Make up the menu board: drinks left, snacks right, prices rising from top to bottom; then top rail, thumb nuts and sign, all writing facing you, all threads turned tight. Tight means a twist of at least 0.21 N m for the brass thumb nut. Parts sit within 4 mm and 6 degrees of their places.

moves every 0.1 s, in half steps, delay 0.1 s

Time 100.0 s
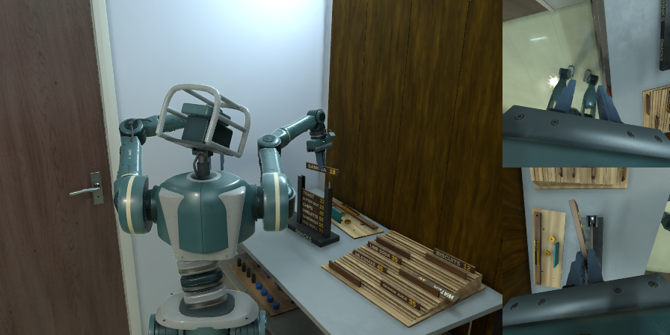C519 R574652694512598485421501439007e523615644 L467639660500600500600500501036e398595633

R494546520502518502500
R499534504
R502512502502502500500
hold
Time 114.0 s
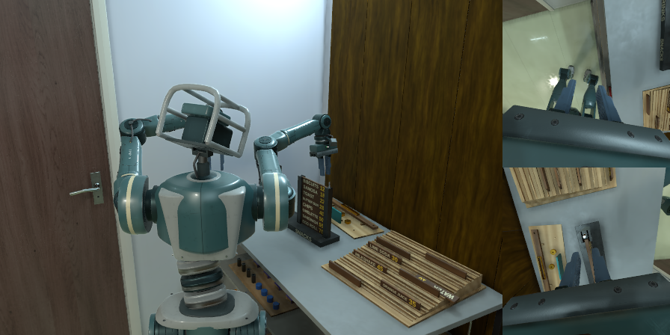C519 R580653679510599486416501446021e515615644 L467639660500600500600500501036e398595633

R574502393e520486498
R576506392
R572520393
R571534398500500500494
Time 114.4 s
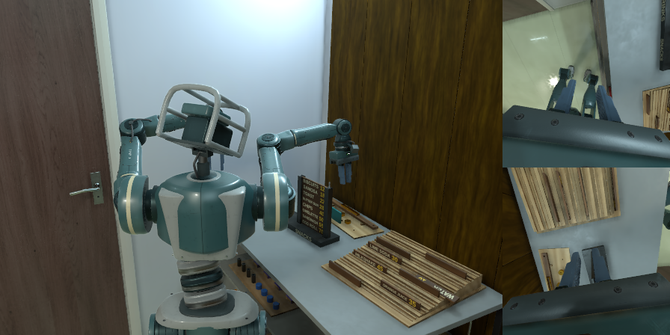C519 R598654652510598485415501447021e521612643 L467639660500600500600500501036e398595633

R568548402500502500500
R565558407
R563564407
R563568407e570514494
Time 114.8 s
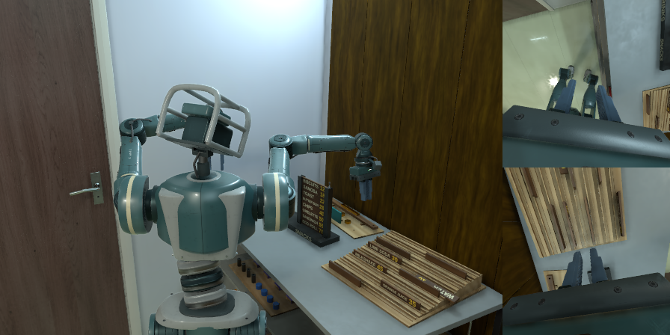C519 R611664633509598485415500447015e530614644 L467639660500600500600500501036e398595633

R563566409
R561566410
R561566408
R563566407500502498500
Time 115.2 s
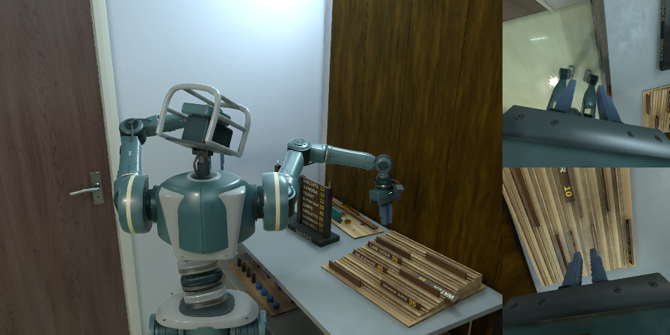C519 R624679613509599485415500447015e547618641 L467639660500600500600500501036e398595633

R563566409
R561566412
R553568422
R544570436
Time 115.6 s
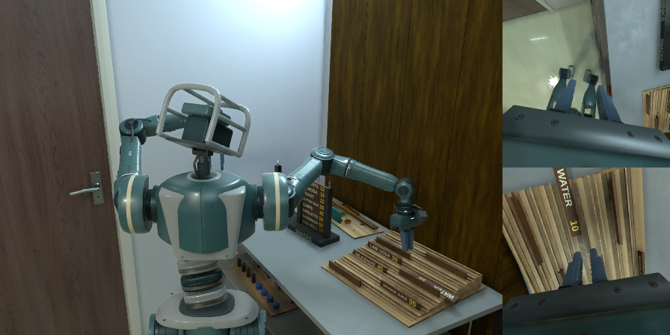C519 R638694592509598485415500448015e567625633 L467639660500600500600500501036e398595633

R527564462
R512550487
R502528500500500500500
hold
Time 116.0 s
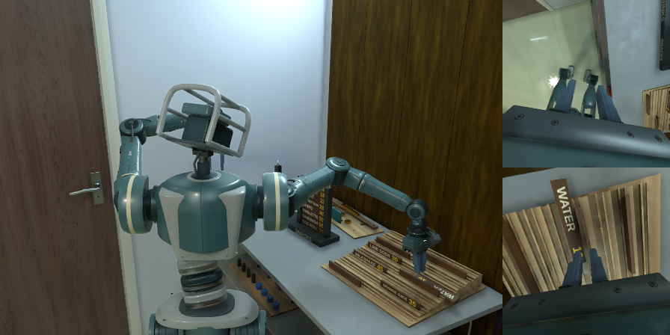C519 R645708583509598485415500448015e577631626 L467639660500600500600500501036e398595633

hold
hold
R500518502
R500534500
